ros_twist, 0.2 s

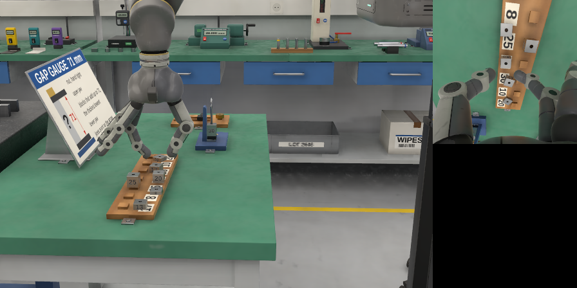R 619 227 935, -1 0 -100, 100 3 -1, 33, tips 0 -29 176, 30 117 164, 0 27 178, -30 125 157. Base. Camera 441 1365 1298, 5 -95 -30, -100 -5 -1

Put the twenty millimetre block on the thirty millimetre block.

twist: {linear: {x: 0.008, y: 0.019, z: -0.005}, angular: {x: -0.02, y: -0.03, z: 0.13}}
gripper: {position: 0.032}
thumb: {thumb_x: 0.000, thumb_y: 0.000, thumb_z: 0.000}
index: {index_x: 0.000, index_y: 0.000, index_z: 0.000}
middle: {middle_x: 0.000, middle_y: 0.000, middle_z: 0.000}
ring: {ring_x: 0.000, ring_y: 0.000, ring_z: 0.000}
cmd_vel: {linear: {x: 0.000, y: 0.000}, angular: {z: 0.00}}
